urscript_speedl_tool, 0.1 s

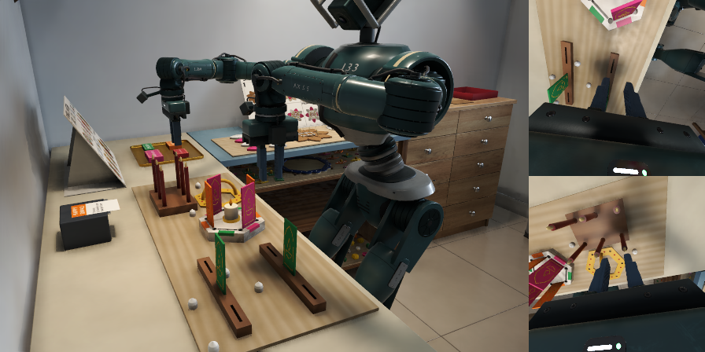R -267 322 1219, 0 100 0, -41 0 91, 25. L 9 308 867, 0 100 0, 91 0 41, 26. Base. Camera 1294, 0 34 94, 100 1 0

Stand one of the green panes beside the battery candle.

speedl(in_tool([0.000, 0.000, 0.000, 0.00, 0.00, 0.00]), a=5) # right
rq_move(196) # right
speedl(in_tool([-0.228, -0.019, -0.007, 0.00, 0.00, 0.00]), a=5) # left
rq_move(195) # left
set_base([0.000, 0.000, 0.00])
